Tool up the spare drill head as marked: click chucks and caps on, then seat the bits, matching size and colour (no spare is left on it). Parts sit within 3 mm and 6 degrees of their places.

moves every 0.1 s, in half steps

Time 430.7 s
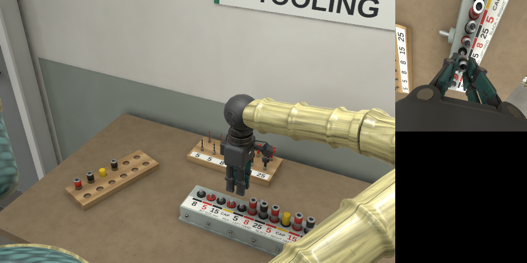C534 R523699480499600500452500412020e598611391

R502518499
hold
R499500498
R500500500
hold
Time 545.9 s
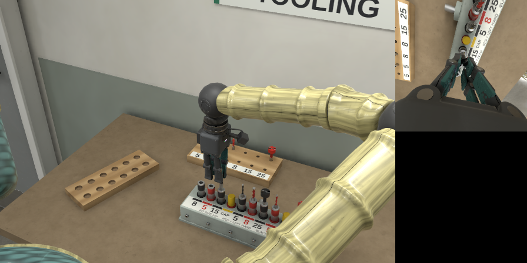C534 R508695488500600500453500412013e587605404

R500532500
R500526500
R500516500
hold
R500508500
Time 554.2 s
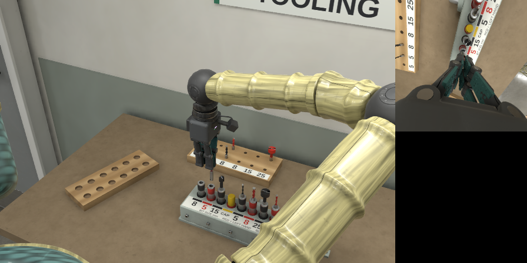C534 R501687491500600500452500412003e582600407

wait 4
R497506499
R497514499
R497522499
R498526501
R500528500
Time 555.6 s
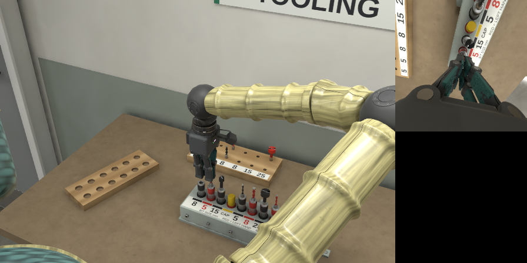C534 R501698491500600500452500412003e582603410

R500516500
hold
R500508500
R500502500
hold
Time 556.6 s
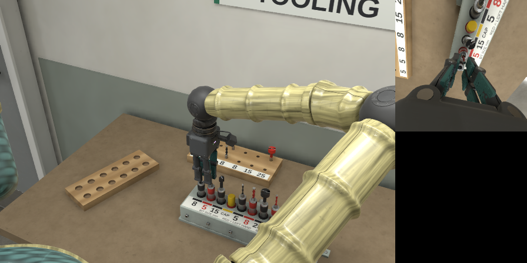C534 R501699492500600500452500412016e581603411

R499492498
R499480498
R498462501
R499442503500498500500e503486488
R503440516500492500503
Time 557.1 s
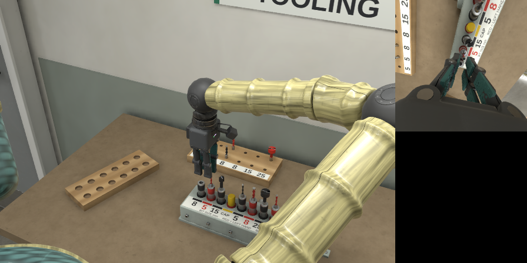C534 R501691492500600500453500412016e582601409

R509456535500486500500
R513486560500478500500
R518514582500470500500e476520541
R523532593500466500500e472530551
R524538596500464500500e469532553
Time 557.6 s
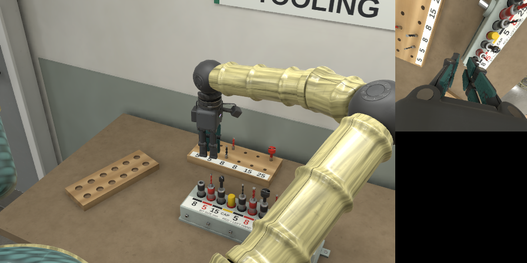C534 R505689509499600499474499404019e577604416

R524536596502462499500e467534554
R524536594502462499500e464536553
R523536597502462499500e460538554
R523538597502462499500e457542556
R521540589502466499500e459544551
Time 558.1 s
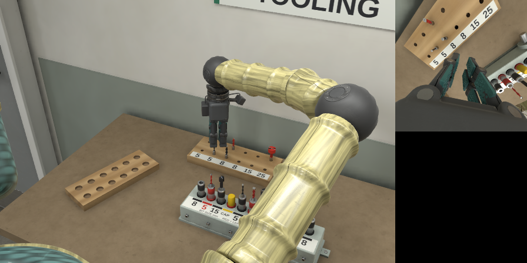C534 R512698534500600499508499400019e566613431

R518544575503472501500
R511542550503480501500
R506534524504490498500
R501520506
R500510500
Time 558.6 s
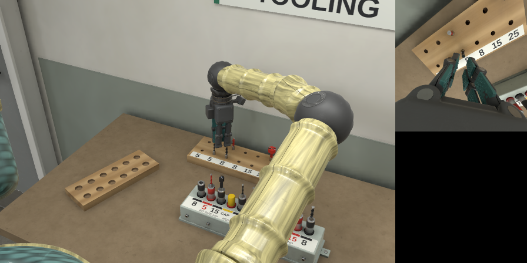C534 R514708546500600500524500403019e560621438

hold
R500502500500500500500
hold
R497500499
hold
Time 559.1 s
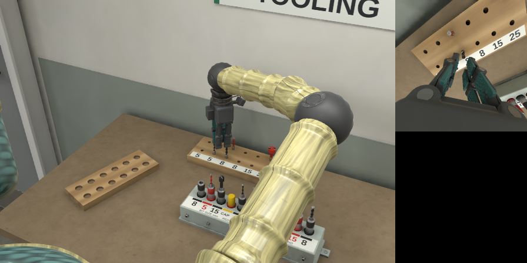C534 R515709546500600500524500403019e560621439

hold
hold
R499504498
R499512498
R499524498
R499530498
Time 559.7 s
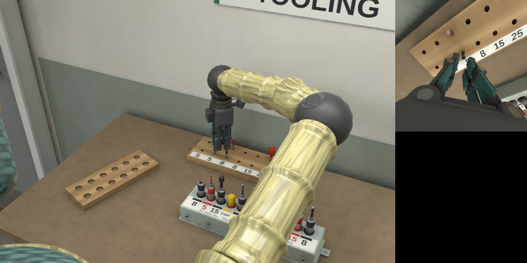C534 R514711546500600500524500403019e560622439

R499526498
R500516500
R498510501
R497508499
hold
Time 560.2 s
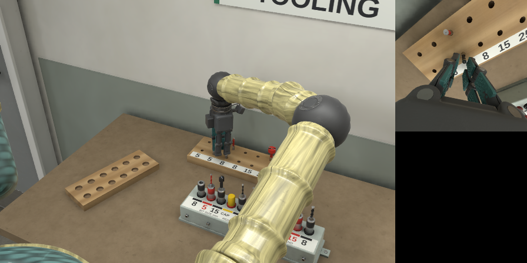C534 R514716546500600500524500403019e559624440

hold
R500498500500500500481
hold
hold
hold
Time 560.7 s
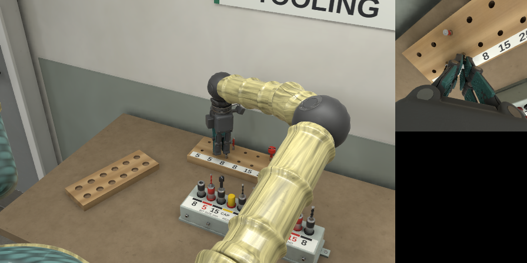C534 R514716546500600500524500403006e559624440

hold
hold
R499488498
R499472498e505494496
R499448498e507484491
R497430493500502500500e507472486
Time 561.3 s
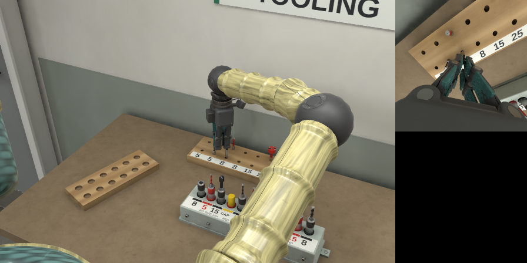C534 R515711546500600500524500403006e560622439

R485420471500512500500e513454475
R475424448500522500500e523450464
R468440427500530500500e532452458
R467458414498534501500e535458454
R464466411498536501500e531460456
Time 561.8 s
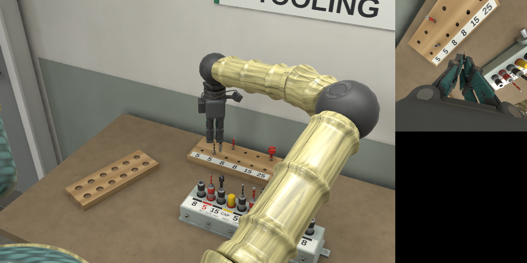C534 R508694531500600501503501400006e567610429

R463468409497538499500e528462455
R462466408497538499500e525462457
R462468408498538501500e523466457
R464468411498538501500e520468461
R465472415498536501500e517470464
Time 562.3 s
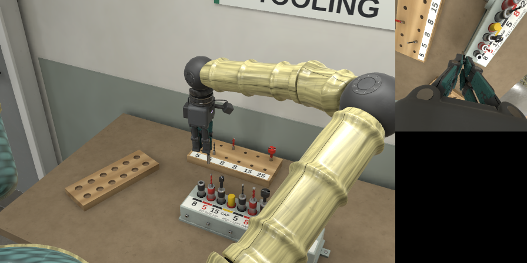C534 R498684505500600501466501406006e574600417

R471484428498530501500e511476471
R476498445497522499500e507486482
R485514470497512499500
R493522488498506501500
R498518496
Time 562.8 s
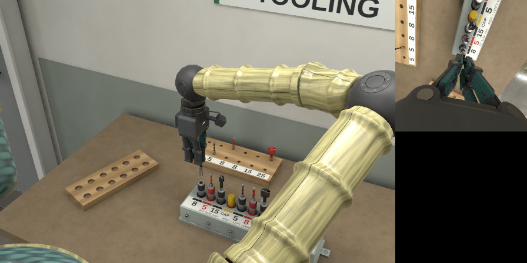C534 R493686495500600500452500412006e576597413

hold
R499502498
hold
hold
hold
hold
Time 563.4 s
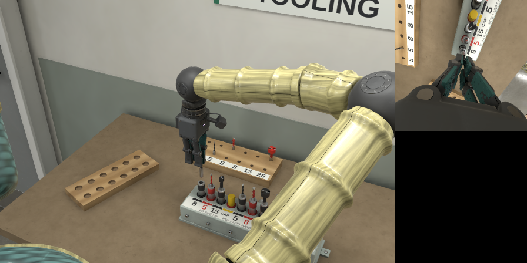C534 R494687495500600500452500412006e576598413

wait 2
R498506501
R498516501
R498524501
R498526501
R500526500
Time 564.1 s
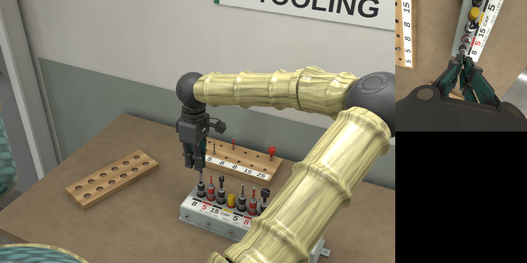C534 R494691495500600500452499412006e576599414

R499524498
R500528500e503514507
R500534500e502518510
R500534500
R500526500
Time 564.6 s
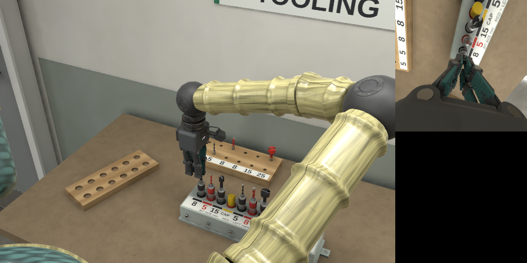C534 R493698495500600499452499412006e575601416

R500516500
R500512500
R500508500
R500502500
hold
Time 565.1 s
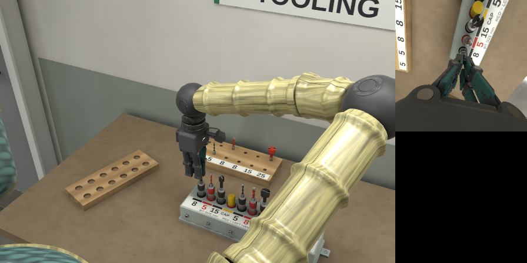C534 R493698495500600500452500412006e575601416

hold
R500502500500500500511
hold
hold
hold
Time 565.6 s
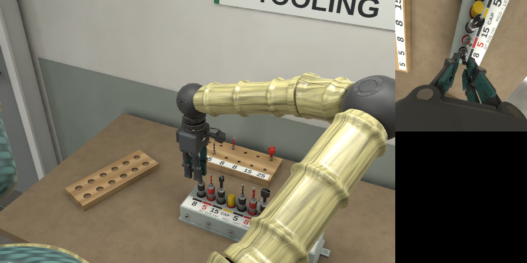C534 R494699495500600499452499412017e575601416

R499492498
R499484498
R498468501
R498448501e502486488
R494430492500500500540e505480481
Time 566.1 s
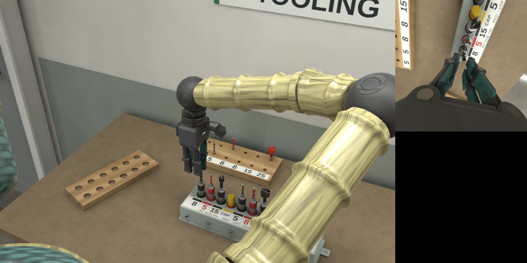C534 R494692495500600500452500412017e576599415

R489422479500500500540e504472474
R478426459500500500540e505468472
R465442439500500500540e505470472
R462456432500500500540e504474474
R466466436500500500540e503480477
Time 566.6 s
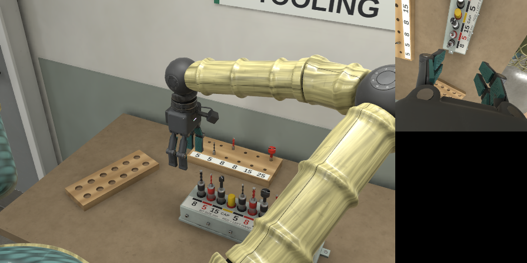C534 R487675483500600500453500412083e577592407

R474474450e500486485
R482486469
R488492483
hold
hold
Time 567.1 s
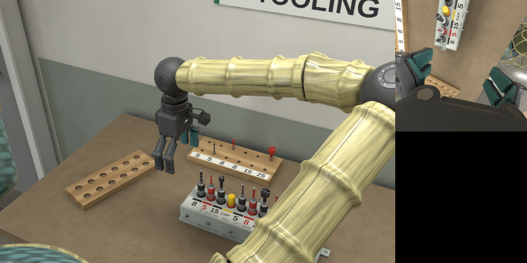C534 R483671476500600501453500412112e577589404

hold
hold
hold
hold
hold
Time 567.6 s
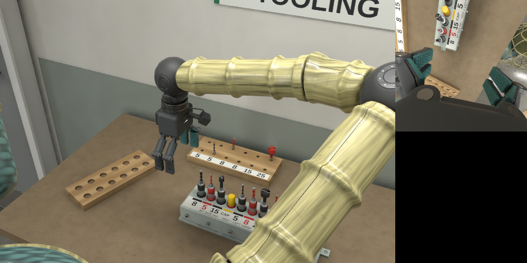C534 R483671476499600500452500412112e577589404

hold
hold
hold
hold
hold
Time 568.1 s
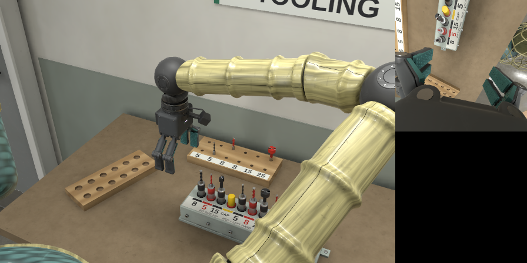C534 R483671476499600500453500412112e577589404

done
